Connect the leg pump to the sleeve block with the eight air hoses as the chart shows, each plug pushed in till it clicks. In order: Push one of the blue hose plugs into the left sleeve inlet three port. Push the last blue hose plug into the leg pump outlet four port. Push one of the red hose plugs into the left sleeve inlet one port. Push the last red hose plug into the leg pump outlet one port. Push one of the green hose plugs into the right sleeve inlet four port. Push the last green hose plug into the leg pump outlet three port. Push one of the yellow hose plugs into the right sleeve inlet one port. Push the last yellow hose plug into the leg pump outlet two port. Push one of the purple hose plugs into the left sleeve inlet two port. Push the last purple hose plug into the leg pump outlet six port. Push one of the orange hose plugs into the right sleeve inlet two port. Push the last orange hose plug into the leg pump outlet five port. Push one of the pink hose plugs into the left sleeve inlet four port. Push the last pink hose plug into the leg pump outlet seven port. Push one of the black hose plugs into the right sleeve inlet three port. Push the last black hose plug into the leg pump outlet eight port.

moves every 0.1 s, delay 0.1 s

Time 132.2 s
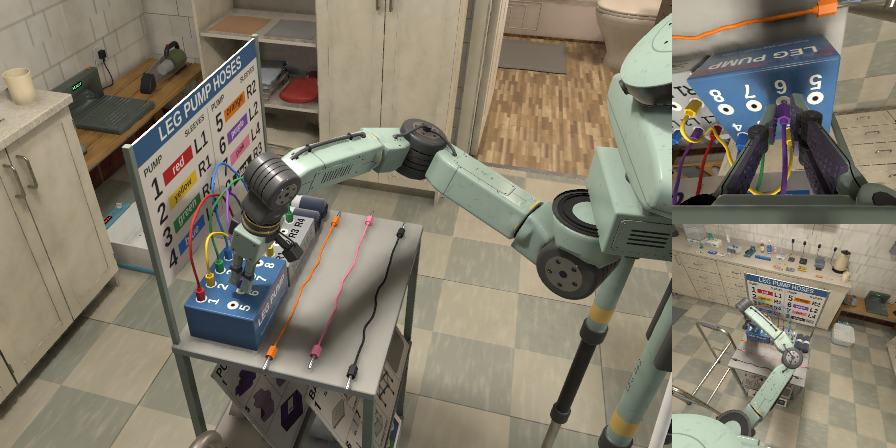C537 R456685449471595514456500410014e538647500

R499518500
R500512500
hold
hold
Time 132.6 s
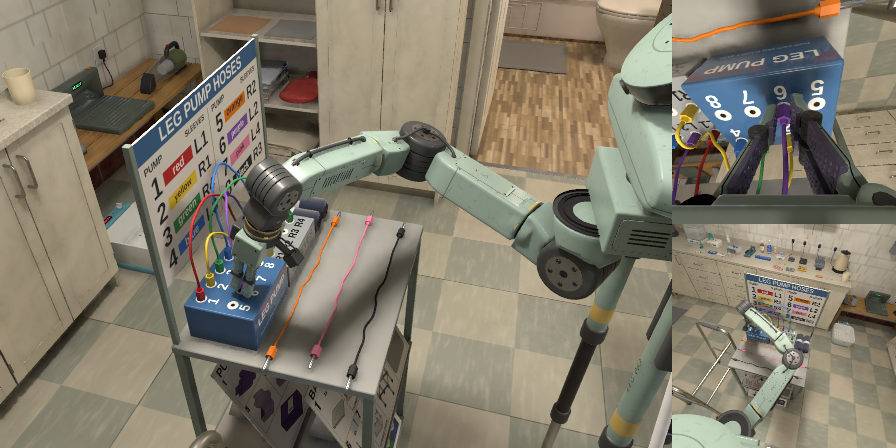C537 R456687449471594514455500411014e538649500

R499506500
R499502500500500497510
R500501500500500498508
R500501500
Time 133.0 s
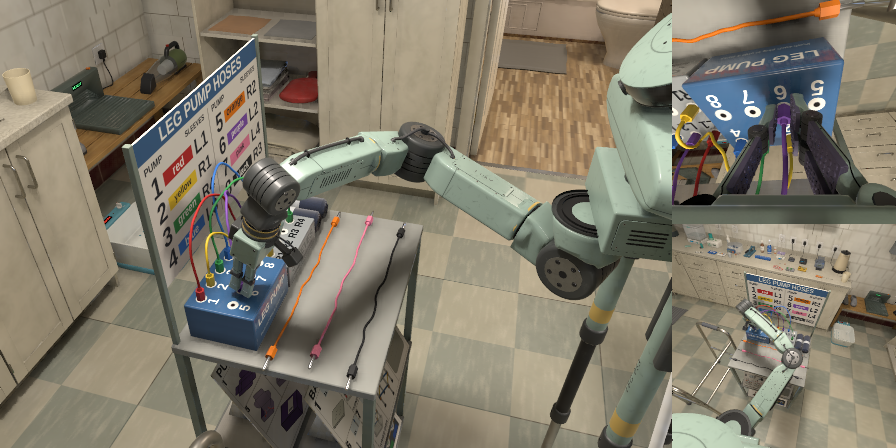C537 R455687449473595514455501410016e538649500

hold
hold
R502498499
R506495498
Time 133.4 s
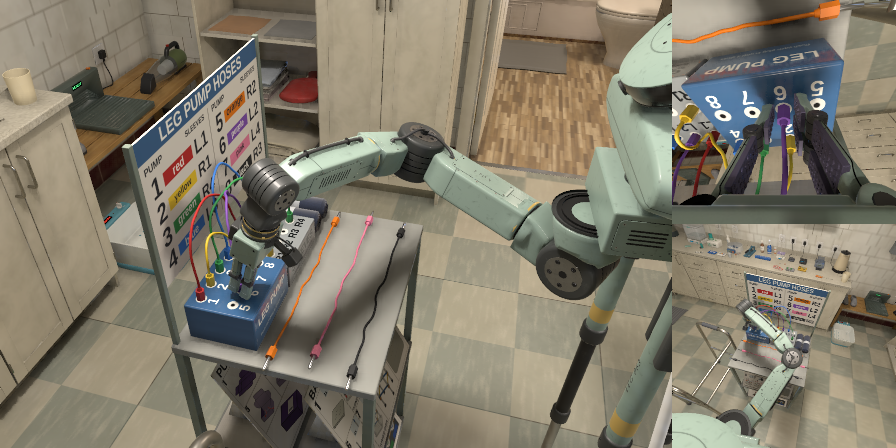C537 R456688449473595514455501410022e538649500

R511491497500498500500
R514489497500497499500e505492503
R517488498501494497500e507490504
R519489500502491496500
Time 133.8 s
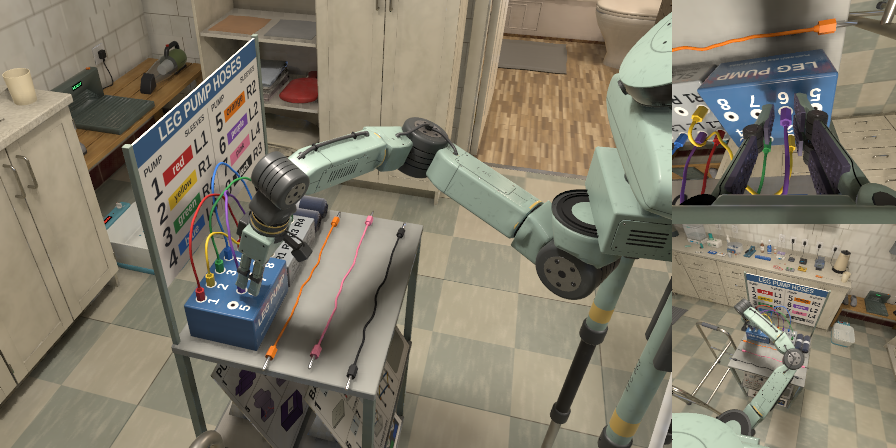C537 R461684448473595513459501409022e539647501

R518491505503488494500
R517492508503485493500
R517494509503484493500
R517495511503484492500
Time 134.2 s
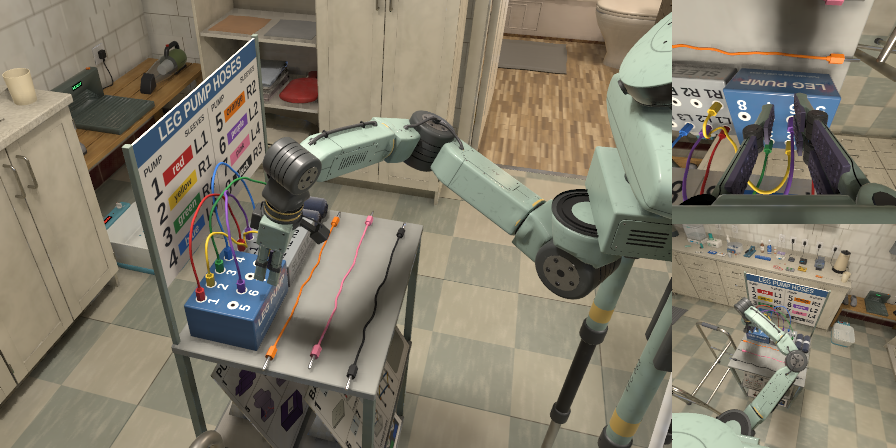C537 R469680450479597513478508403022e543645503

R516496514503484492500
R515498519504483492500e512497510
R515501526504483493500e519488512
R514503532504484493500e522489514
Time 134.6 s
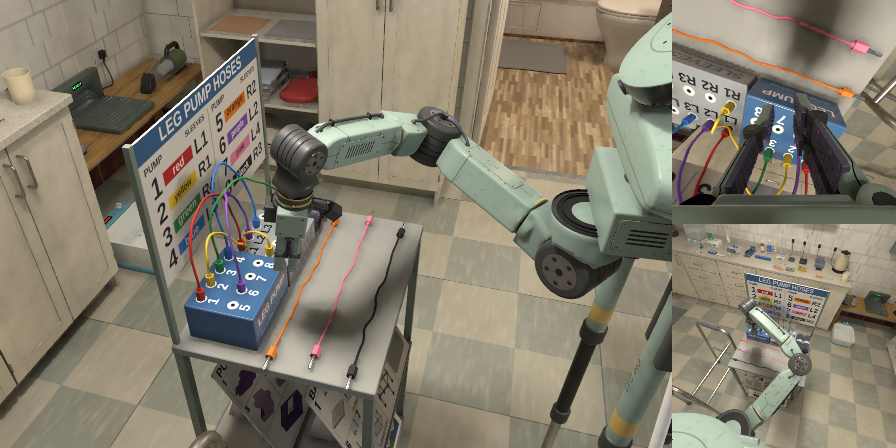C537 R476678457486598513504514401022e547645507

R514506537503484492500e520498515
R513507539503484492500e518505516
R513508541504484492500e521499515
R513507541504483493500e523492512
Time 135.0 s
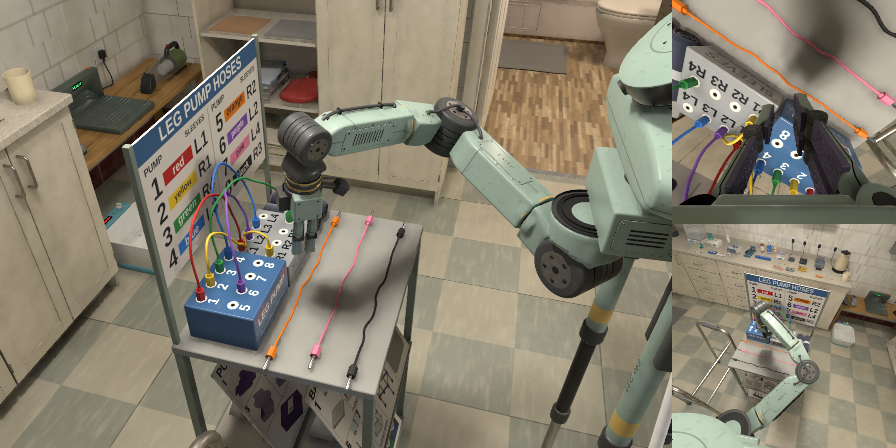C537 R482681473494599515530516406022e556643514

R513507540504484493500e521496511
R513508540503484493500e520502512
R513508541503484492500
R514507541504484492500
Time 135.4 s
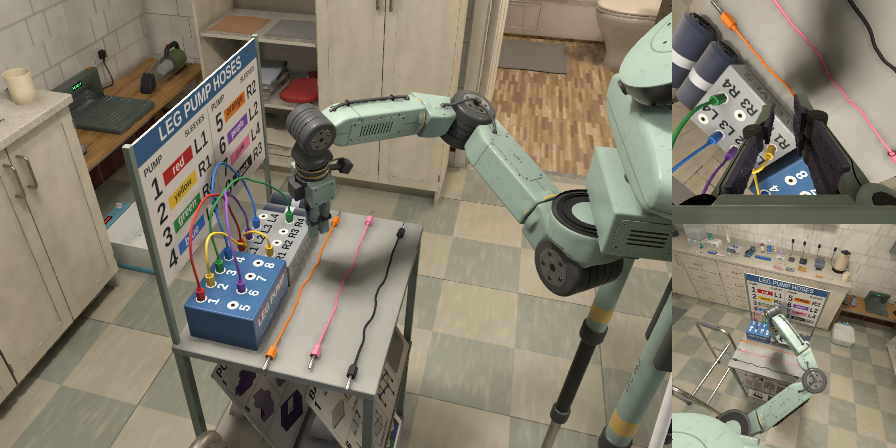C537 R488684491500598519554516417022e565642519

R514507540504484493500e518502509
R513507539504483493500e522489505
R514507541504483493500e522488504
R514507540504484493500e519497506
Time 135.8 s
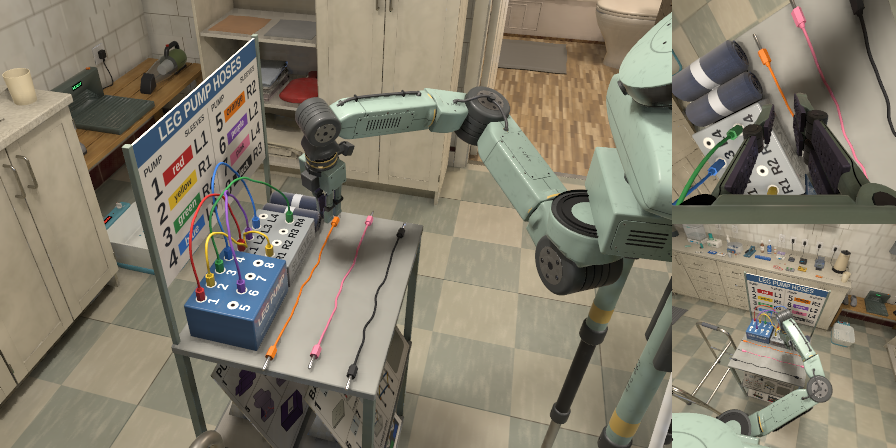C537 R494687509505597525575513435022e574642523

R512509537503484493500e515503507
R510512534503485493500e513505506
R506516527503486494500
R501519518503488495500
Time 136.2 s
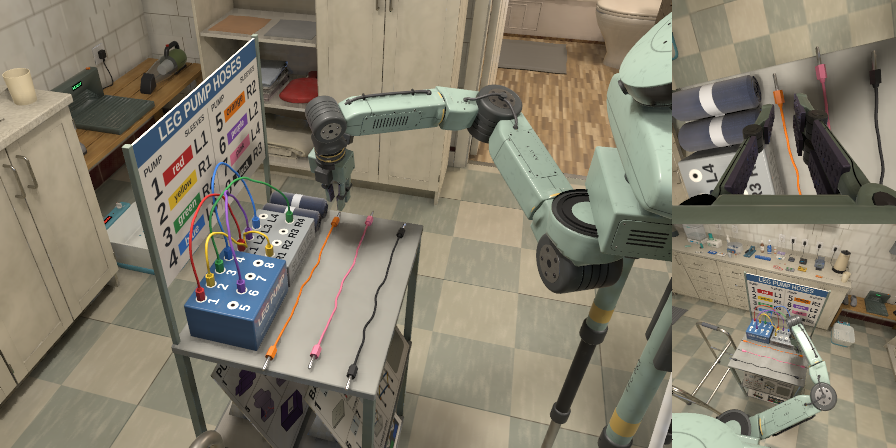C537 R499692525509595531588507454022e581642526

R498521511503490496500
R496520504502492497500
R495514501501494498500
R497510501501497498500
